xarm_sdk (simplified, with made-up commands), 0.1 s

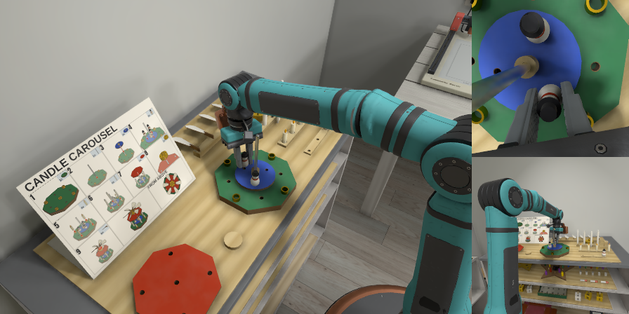R 660 -160 74, -17 12 -98, 57 82 0, 24. Base. Camera 323 521 834, 34 -63 -70, -88 -48 0
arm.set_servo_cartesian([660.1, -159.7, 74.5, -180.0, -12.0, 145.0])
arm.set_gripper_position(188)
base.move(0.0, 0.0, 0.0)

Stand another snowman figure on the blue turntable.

arm.set_servo_cartesian([659.8, -159.8, 72.2, -180.0, -12.0, 145.0])
arm.set_gripper_position(0)
